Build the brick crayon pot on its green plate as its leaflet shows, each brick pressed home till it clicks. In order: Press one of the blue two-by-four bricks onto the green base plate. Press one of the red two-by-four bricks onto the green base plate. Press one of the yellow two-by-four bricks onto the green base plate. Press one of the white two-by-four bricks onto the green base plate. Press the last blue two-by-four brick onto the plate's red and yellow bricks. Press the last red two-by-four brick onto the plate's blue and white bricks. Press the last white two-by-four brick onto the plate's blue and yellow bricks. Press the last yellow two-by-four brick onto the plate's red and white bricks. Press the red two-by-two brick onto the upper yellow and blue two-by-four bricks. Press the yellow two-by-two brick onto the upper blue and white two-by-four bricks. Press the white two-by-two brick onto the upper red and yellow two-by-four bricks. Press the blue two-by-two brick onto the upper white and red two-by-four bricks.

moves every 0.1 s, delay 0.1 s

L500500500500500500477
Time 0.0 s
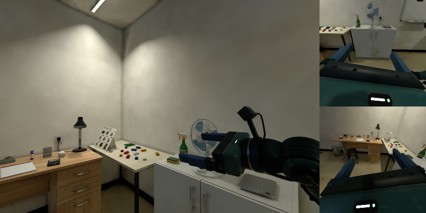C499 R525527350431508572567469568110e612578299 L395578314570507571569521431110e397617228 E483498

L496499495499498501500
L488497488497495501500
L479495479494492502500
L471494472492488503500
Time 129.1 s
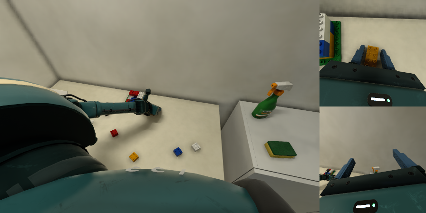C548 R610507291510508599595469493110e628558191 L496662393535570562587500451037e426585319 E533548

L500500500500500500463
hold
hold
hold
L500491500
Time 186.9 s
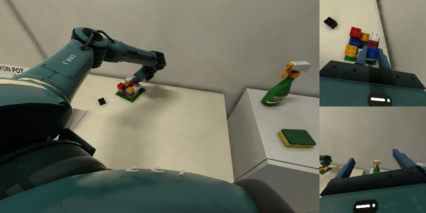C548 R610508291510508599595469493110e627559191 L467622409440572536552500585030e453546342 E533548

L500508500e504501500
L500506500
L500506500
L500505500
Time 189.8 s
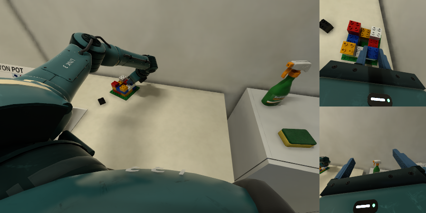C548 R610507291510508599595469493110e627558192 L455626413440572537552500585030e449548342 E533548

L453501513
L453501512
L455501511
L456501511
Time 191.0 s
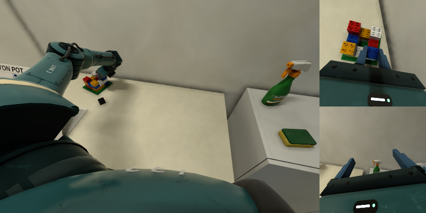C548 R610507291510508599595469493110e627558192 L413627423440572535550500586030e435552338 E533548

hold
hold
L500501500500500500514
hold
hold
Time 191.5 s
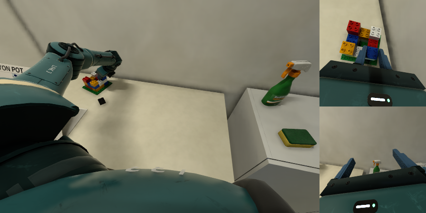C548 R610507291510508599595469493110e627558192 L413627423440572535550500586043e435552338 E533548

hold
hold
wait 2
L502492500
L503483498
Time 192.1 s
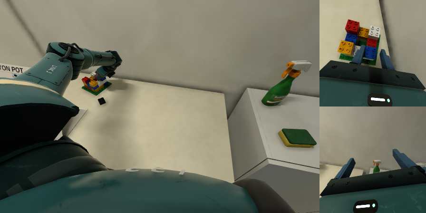C548 R610507291510508599595469493110e628558192 L413627423440572535550500586044e434552338 E533548

L508472494500501500500
L512469491500502500500
L510478493
L503492497
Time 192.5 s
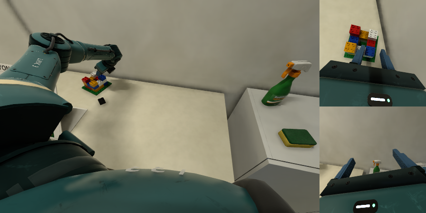C548 R610507291510508599595469493110e628558192 L417616421441572537552500585044e426544336 E533548

L500500500500500500500
hold
hold
L512486491500502500540e490486496
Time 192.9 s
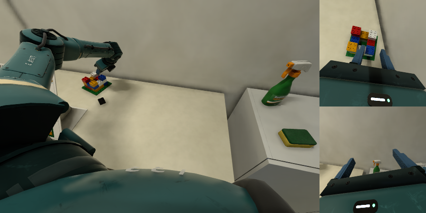C548 R610507291510508599595469493110e628558192 L417615420441572537552499585044e426544336 E533548

L524473482500504500540
L532467476500506500540
L533472475499506500533
L536476475499506500500
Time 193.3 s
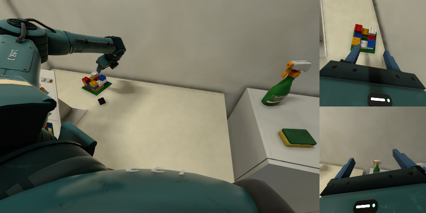C548 R610507291510508599595469493110e628558192 L429603412444572541559499581075e419536333 E533548

L536479474500506500500
L533482475500506500500
L529486479500505500500
L522491485499503500500e501494500
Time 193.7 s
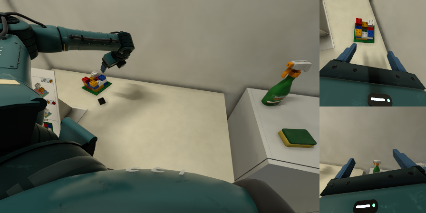C548 R610507291510508599595469493110e628558192 L442596402447572546565499576090e416534331 E533548

L516495489499502500500e504494502
L508497494500501500500
L503499497500501500500
hold
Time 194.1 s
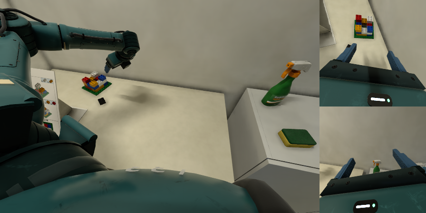C548 R610507291510508599595469493110e627558192 L447594399448572547567499574090e417533331 E533548

hold
hold
hold
hold
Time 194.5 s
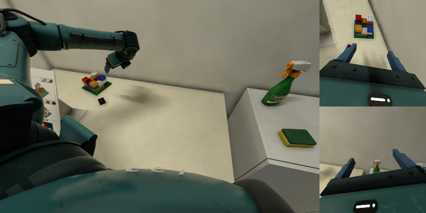C548 R610507291510508599595469493110e627558192 L447594399449572547567499574090e417533331 E533548

hold
hold
hold
hold
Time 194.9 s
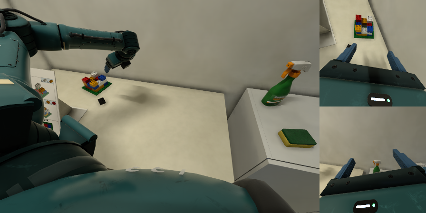C548 R610507291510508599595469493110e627558192 L447594399449572547567499574090e417533331 E533548

done
